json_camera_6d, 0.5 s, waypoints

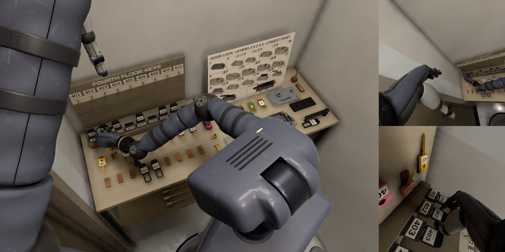R -356 13 1127, -37 -61 70, -93 30 -22, 17, tips 15 25 124, 15 68 125, 7 45 63, -10 43 56, -22 42 51. L -178 -121 435, -1 55 84, 73 58 -37, 96, tips 15 12 123, 21 -106 124, 4 -106 125, -13 -107 122, -28 -104 102. Base. Camera 1061, 1 -55 -84
{"right": {"position": [-0.356, 0.013, 1.127], "rotation": [0.078, 0.729, 0.680, -0.928, 0.303, -0.219], "gripper": 0.017, "thumb": [0.015, 0.025, 0.124], "index": [0.015, 0.068, 0.125], "middle": [0.007, 0.045, 0.063], "ring": [-0.010, 0.043, 0.056], "little": [-0.022, 0.042, 0.051]}, "left": {"position": [-0.178, -0.121, 0.435], "rotation": [0.685, -0.607, 0.403, 0.728, 0.577, -0.369], "gripper": 0.096, "thumb": [0.015, 0.012, 0.123], "index": [0.021, -0.106, 0.124], "middle": [0.004, -0.106, 0.125], "ring": [-0.013, -0.107, 0.122], "little": [-0.028, -0.104, 0.102]}, "base": [0.000, 0.000, 0.000]}

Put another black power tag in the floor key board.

{"right": {"position": [-0.356, 0.013, 1.127], "rotation": [0.078, 0.730, 0.679, -0.928, 0.303, -0.219], "gripper": 0.022, "thumb": [0.015, 0.021, 0.124], "index": [0.015, 0.071, 0.126], "middle": [0.007, 0.044, 0.063], "ring": [-0.010, 0.044, 0.056], "little": [-0.021, 0.042, 0.051]}, "left": {"position": [-0.178, -0.121, 0.435], "rotation": [0.685, -0.607, 0.403, 0.728, 0.578, -0.369], "gripper": 0.096, "thumb": [0.015, 0.012, 0.123], "index": [0.021, -0.106, 0.124], "middle": [0.004, -0.106, 0.125], "ring": [-0.013, -0.107, 0.122], "little": [-0.028, -0.104, 0.102]}, "base": [0.000, 0.000, 0.000]}
